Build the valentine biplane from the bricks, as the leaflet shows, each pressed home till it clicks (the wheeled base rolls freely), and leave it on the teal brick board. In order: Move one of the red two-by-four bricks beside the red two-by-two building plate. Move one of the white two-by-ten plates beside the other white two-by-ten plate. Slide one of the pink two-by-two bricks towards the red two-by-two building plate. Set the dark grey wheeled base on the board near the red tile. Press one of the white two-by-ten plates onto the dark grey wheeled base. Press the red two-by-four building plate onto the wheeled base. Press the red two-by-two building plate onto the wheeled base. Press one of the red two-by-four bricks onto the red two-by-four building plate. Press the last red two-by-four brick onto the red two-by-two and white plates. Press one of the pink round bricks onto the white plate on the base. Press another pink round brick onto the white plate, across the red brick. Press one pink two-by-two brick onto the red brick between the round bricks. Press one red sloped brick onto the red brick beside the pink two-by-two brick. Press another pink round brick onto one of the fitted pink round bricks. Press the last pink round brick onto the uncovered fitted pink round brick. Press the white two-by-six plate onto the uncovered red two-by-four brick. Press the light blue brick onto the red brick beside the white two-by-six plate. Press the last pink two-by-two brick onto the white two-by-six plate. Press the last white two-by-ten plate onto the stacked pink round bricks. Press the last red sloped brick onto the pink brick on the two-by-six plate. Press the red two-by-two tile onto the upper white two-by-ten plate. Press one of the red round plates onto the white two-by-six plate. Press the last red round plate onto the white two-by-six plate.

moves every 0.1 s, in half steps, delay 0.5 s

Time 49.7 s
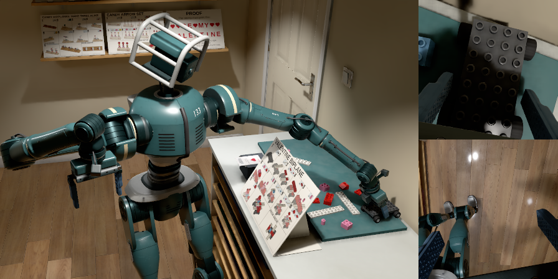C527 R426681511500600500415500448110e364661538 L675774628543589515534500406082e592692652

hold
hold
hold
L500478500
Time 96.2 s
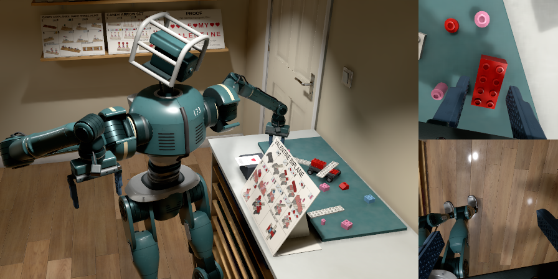C527 R426681511500600500415500448110e364660538 L587772753500600500407500537045e529677728

hold
hold
hold
hold
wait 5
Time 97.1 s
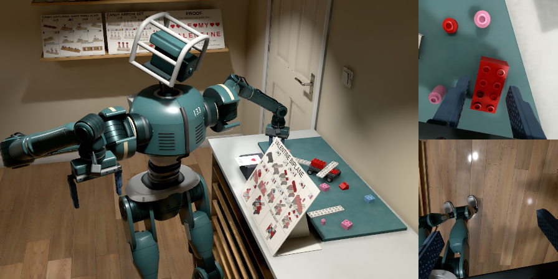C527 R426681511500600500415500448110e364660538 L587774753500600500407500537045e529679727

hold
hold
L502478499
L506456495
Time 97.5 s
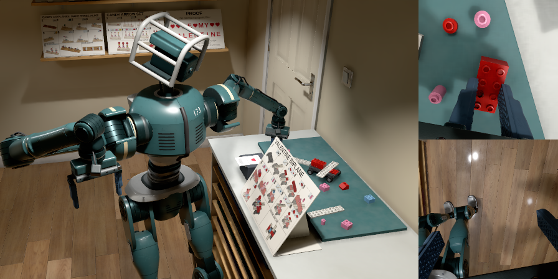C527 R426681511500600500415500448110e364660538 L587774753500600500407500537025e529679727

L525446474500492500500
L548450452500482500500
L567462436500470500500e547464491
L572472432500458500500
L574476429500450500500
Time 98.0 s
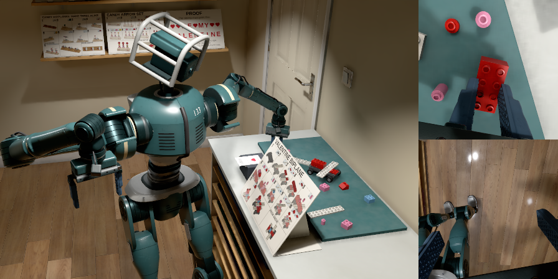C527 R426681511500600500415500448110e364660538 L587771753500600500407500537025e529678727

L575478430498446501500
L574478429498444501500
L573480431500446500500
L574480429500446500500
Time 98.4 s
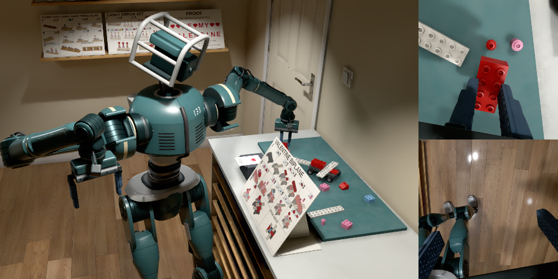C527 R426681511500600500415500448110e364660538 L598762742500600500402500521025e533670727

L574478429500446500500
L574478429500446500500
L573482431500446500500
L577488429500450500500
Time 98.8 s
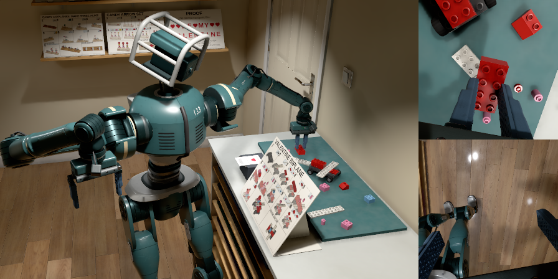C527 R426681511500600500415500448110e364660538 L614757727500600500402500482025e546666723

L573498431500458500500
L554524447500472500500
L536546465500484500500
L517550485
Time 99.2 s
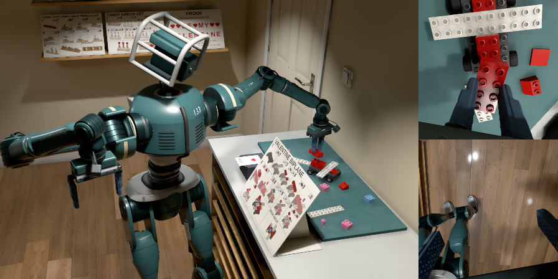C527 R426681511500600500415500448110e364660538 L630753712500600500416500446025e560666716

L507540497
L501522502
hold
hold
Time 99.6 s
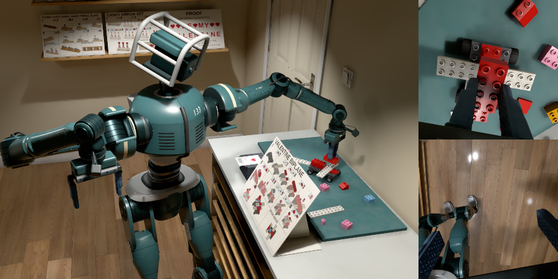C527 R426681511500600500415500448110e364660538 L643755700499600500433500425025e573669705

hold
L495500503500498500500
L492502506
L494504505
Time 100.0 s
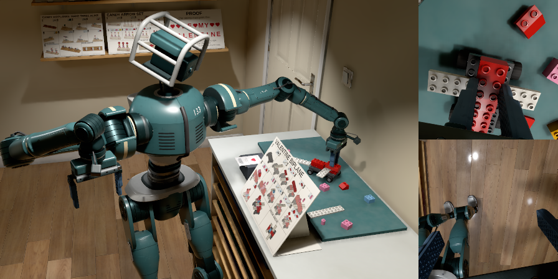C527 R426681511500600500415500448110e364660538 L644762698500600500434500424025e578672699

L497504504
L499506503
L500506500
L500506500
L500504500
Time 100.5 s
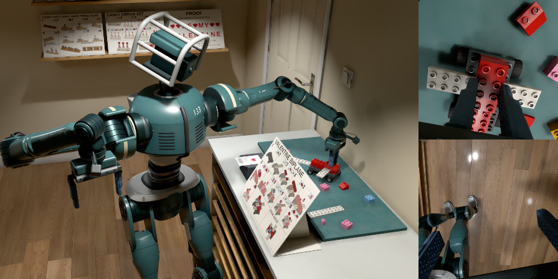C527 R426681511500600500415500448110e364660538 L643762699500600500435500424025e578671700

hold
L500502500
hold
hold
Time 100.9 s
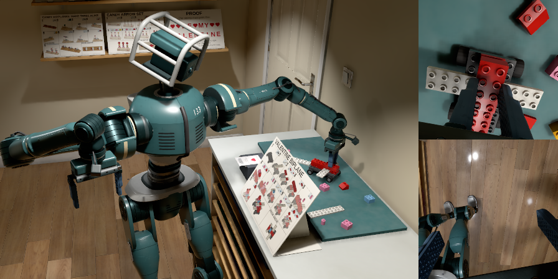C527 R426681511500600500415500448110e364660538 L643764699500600500435500424025e578671700

hold
L500510500
L500520500
L500532500
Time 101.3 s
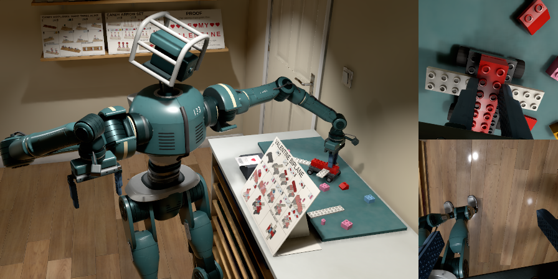C527 R426681511500600500415500448110e364660538 L643764700500600500435500424025e578672699

L500544500
L505506502
L502506504
hold
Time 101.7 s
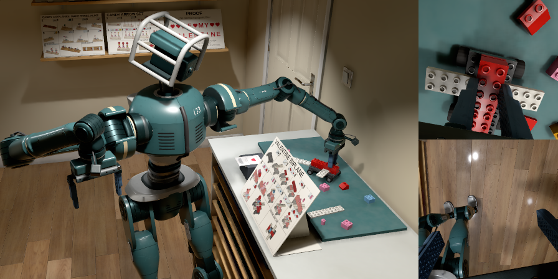C527 R425681511500600500415500448110e364660538 L643764700500600500435500424025e578672699

hold
hold
hold
L501504502
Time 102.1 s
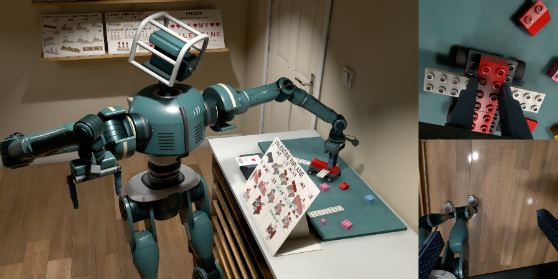C527 R425681511500600500415500448110e364660538 L644765699500600500435500424025e579672698

L499502503
L499500503
hold
L500500500500500500510
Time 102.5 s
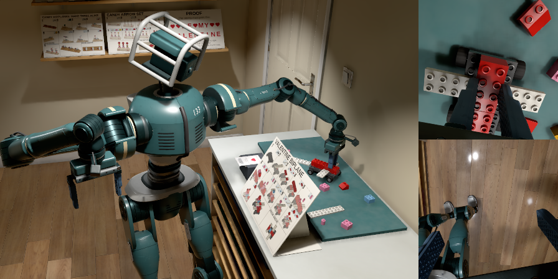C527 R425681511500600500415500448110e364660538 L643765699500600500435500424025e579672698

L500500500500500500509
hold
hold
hold
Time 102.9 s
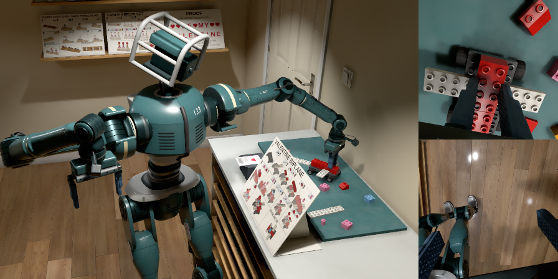C527 R426681511500600500415500448110e364660538 L643765700500600500435500424025e579672699

L500482496
L500462491
L488464479500510500500
L474480464500522500500
L466498452500540500500
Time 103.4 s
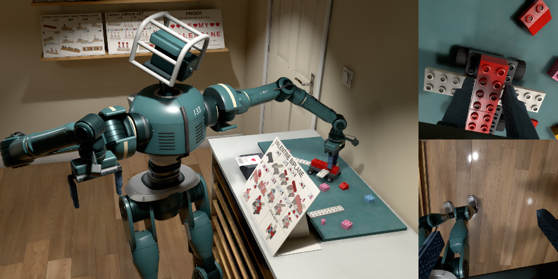C527 R426681511500600500415500448110e364660538 L643765700500600500435500424034e579672699

L463508451500554500500
L460514450500564500500
L459518453500568500500
L460520450500570500500
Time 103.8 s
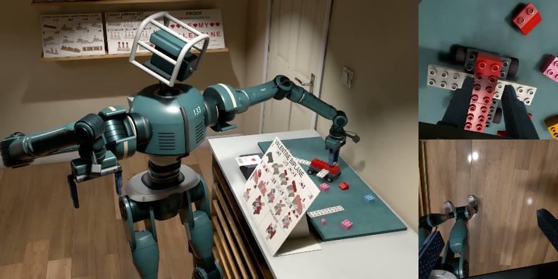C527 R426681511500600500415500448110e364660538 L643759697500600500433500426034e576670702

L461520452500568500500
L461518452500568500500
L461520452500568500500
L463520456500568500500e502506499
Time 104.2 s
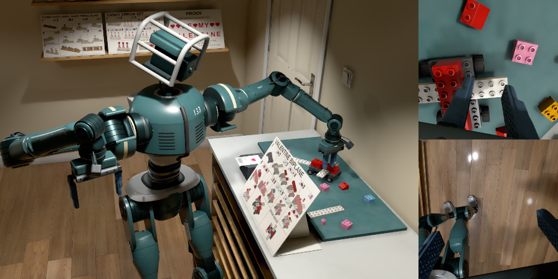C527 R426681511500600500415500448110e364660538 L635760687500600500411500454034e572668706

L466518461500566500500
L472516465500562500500
L474516470500554500500
L482516477498536501500
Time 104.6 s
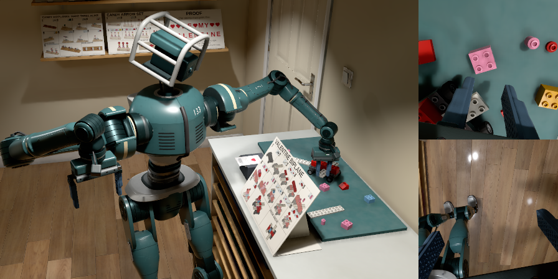C527 R426681511500600500415500448110e364660538 L626764677500600500400500504034e572667706

L489516486500518500500
L495510494500506500500
hold
hold
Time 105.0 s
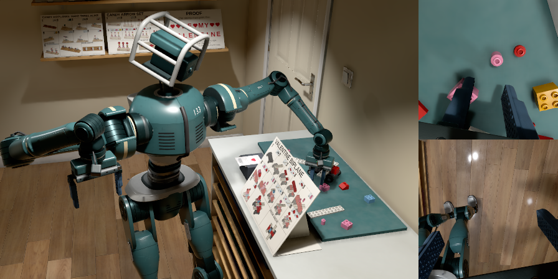C527 R426681511500600500415500448110e364660538 L619768668500600500414500550034e573668705

L499512498500500500495
L499524498
L499528498
L500524500
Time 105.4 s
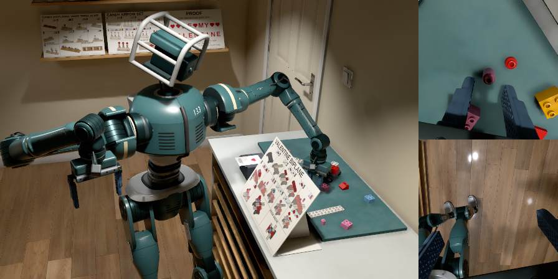C527 R426681511500600500415500448110e364660538 L616771665500600500424500565034e574668704

L500516500
L500508500
hold
hold
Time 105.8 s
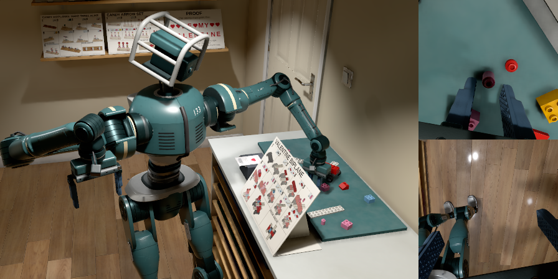C527 R426681511500600500415500448110e364660538 L616774664500600500424500565029e575669703

L500500500500500500479
hold
hold
hold
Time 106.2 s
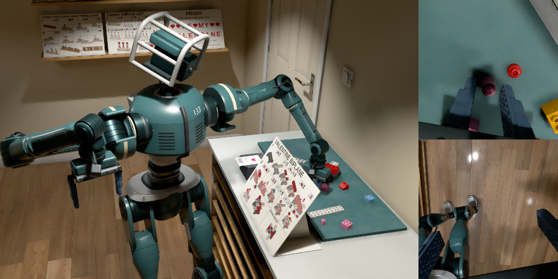C527 R426681511500600500415500448110e364660538 L616777664500600500424500565029e577670701

hold
hold
hold
hold
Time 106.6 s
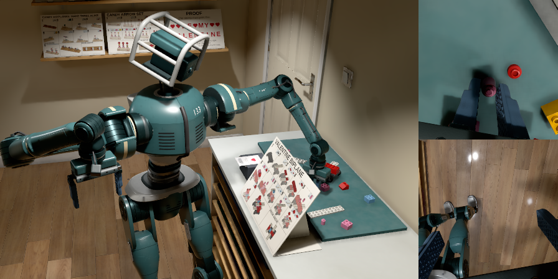C527 R426681511500600500415500448110e364660538 L616778664500600500424500565016e577670701

L506478508
L511458519
L527448547
L543450570e472494529
L553454587e473500526
L554460589
L555462591
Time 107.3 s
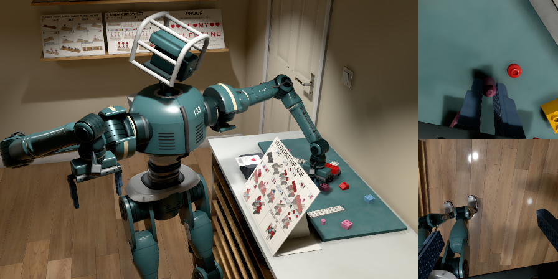C527 R426681511500600500415500448110e364660538 L617776665500600500424500565014e576669701

L558462592
L558466592
L557476590500502500500
L545508574
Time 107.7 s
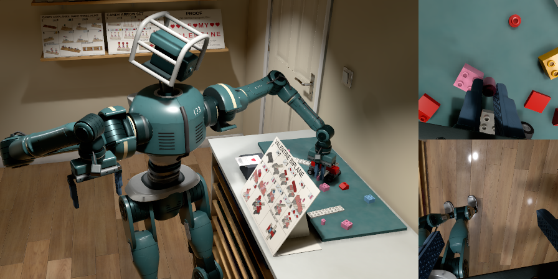C527 R426681511500600500415500448110e364660538 L625765678500600500424500565014e570668708

L534536557
L522546532
L511540510
L503524501
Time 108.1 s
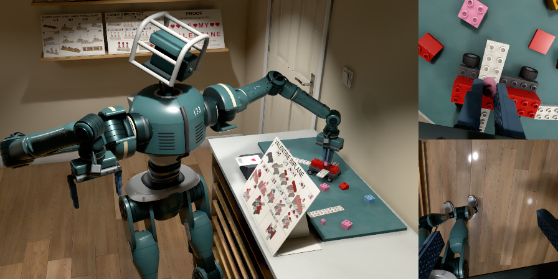C527 R426681511500600500415500448110e364660538 L637757698500600500424500565014e571669707

hold
L499502503
hold
hold
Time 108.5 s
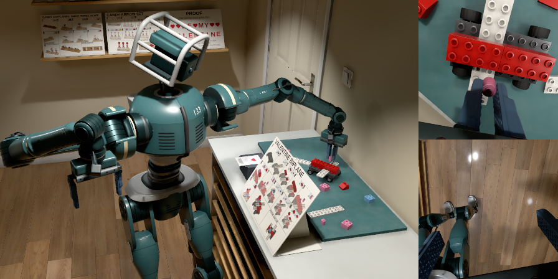C527 R426681511500600500415500448110e364660538 L644762710499600499424500566014e578673699

L496500495
L491502491
L492504493
L495504494
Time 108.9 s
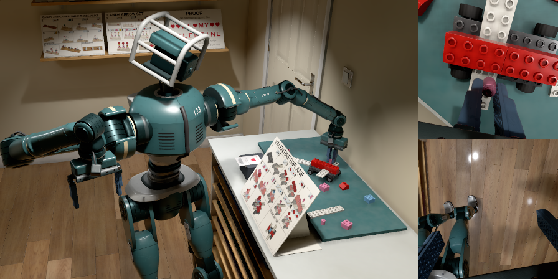C527 R426681511500600500415500448110e364660538 L645765710500600500424500566014e580674696

L498504496
L500504500
L500504500
L500504500
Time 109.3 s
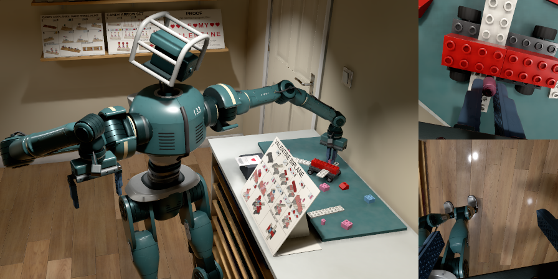C527 R426681511500600500415500448110e364660538 L644765709500600500424500566014e579674698

L500504500
hold
hold
hold
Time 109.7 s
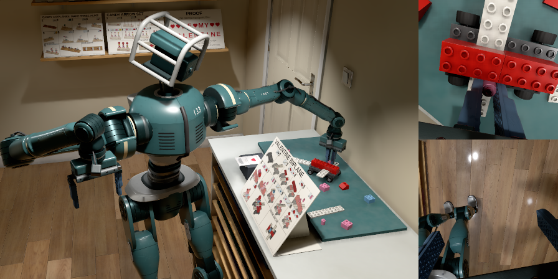C527 R426681511500600500415500448110e364660538 L643766709500600500424500566014e579674698

L500508500
L500514500
hold
hold
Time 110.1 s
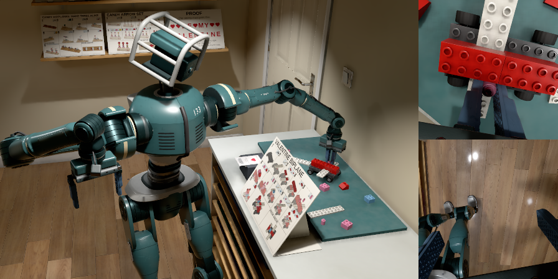C527 R426681511500600500415500448110e364660538 L643767709500600500424500566014e579674697

L500504500
L500502500
hold
hold
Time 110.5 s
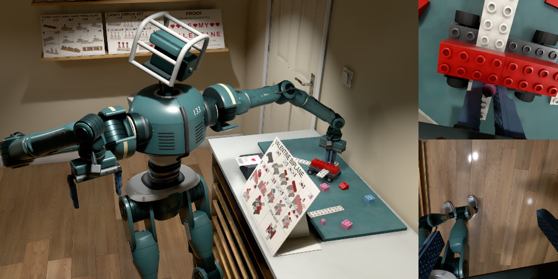C527 R425681511500600500415500448110e364660538 L643768709500600500424500566015e580674696

L498502501500500500510
L498502501500500500509
hold
hold
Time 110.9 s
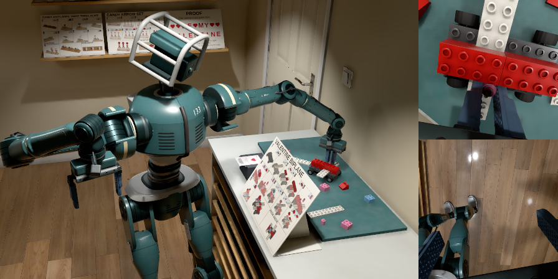C527 R426681511500600500415500448110e364660538 L643768709500600500425500566014e580674697

L500498500500500500509
L500484500
L502464499
Re502500499 L492458475500494500500e476478529
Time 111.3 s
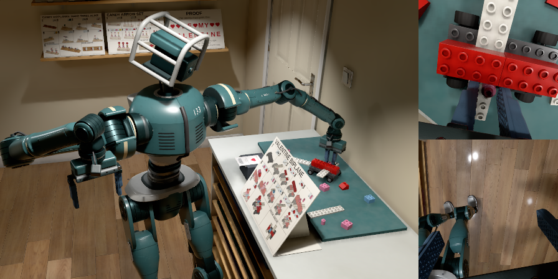C527 R426681511500600500415500448110e364660538 L643768709500600500425500566024e580674697

L480466436500488500500
L473480408500480500500
L472496400500470500500
L471506399500460500500
L470508397500454500500
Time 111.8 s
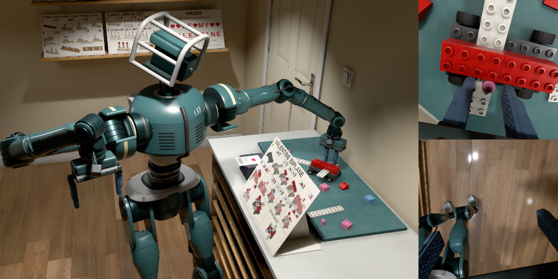C527 R426681511500600500415500448110e364660538 L643764709500600500425500566032e578673699

L468508398499452503500
L467510396499452503500
L468510398498452501500
L470508397500452500500
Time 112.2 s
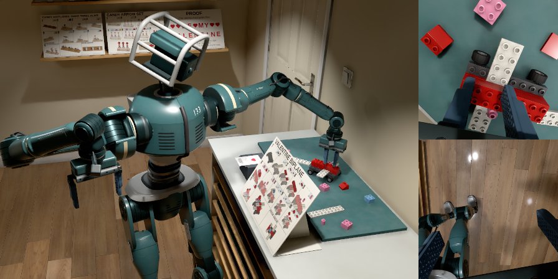C527 R426681511500600500415500448110e364660538 L638760692500600500416500554032e574668704

L469508399500452500500
L468508398500452500500
L468508398498450501500
L469508399498452501500
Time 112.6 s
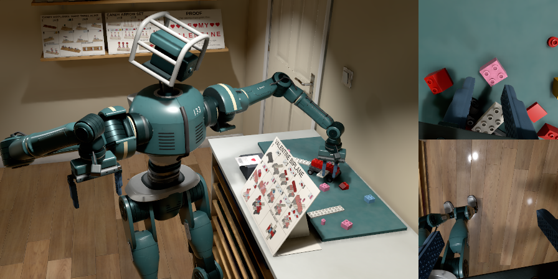C527 R426681511500600500415500448110e364660538 L632762670500600500403500523032e576668702

L468508398500454500500
L471510399500456500500
L473512402498462501500
L475516416500470500500e526518439
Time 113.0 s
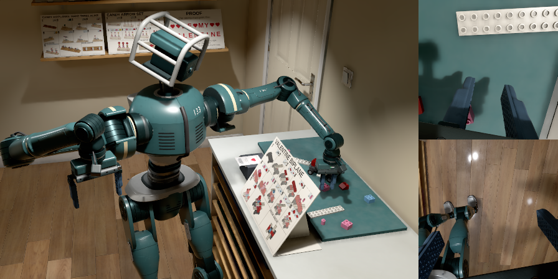C527 R426681511500600500415500448110e364660538 L625764648501600500401501489032e581670696

L483522442500482500500
L491528469
L496524491
hold
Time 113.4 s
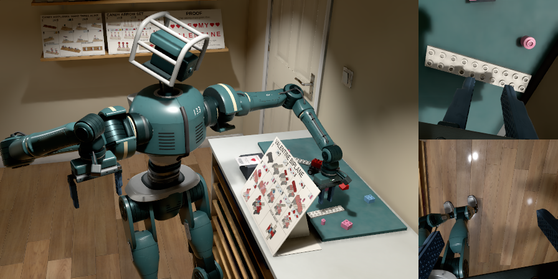C527 R426681511500600500415500448110e364660538 L619765626501600500410501457032e587675685

L500502500
hold
hold
L502508499
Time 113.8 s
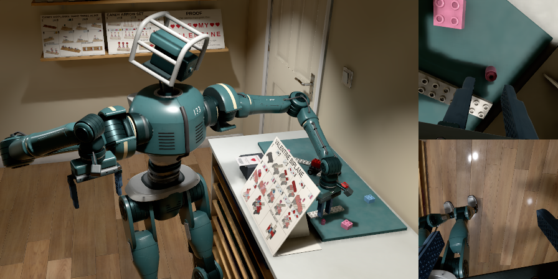C527 R426681511500600500415500448110e364660538 L615770613500600500417500444032e591679675

L502520499
L502526499
L500526500
L500518500
L500512500
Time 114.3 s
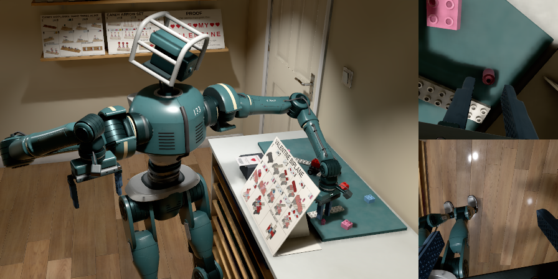C527 R426681511500600500415500448110e364660538 L614772613500600500417500444032e591679674

hold
L500502500
L500500500500500500475
hold
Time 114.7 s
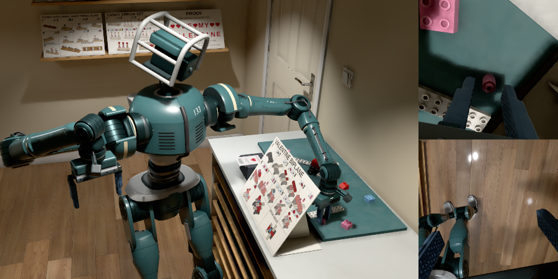C527 R426681511500600500415500448110e364660538 L615776613500600500417500444032e591681672

hold
hold
hold
hold
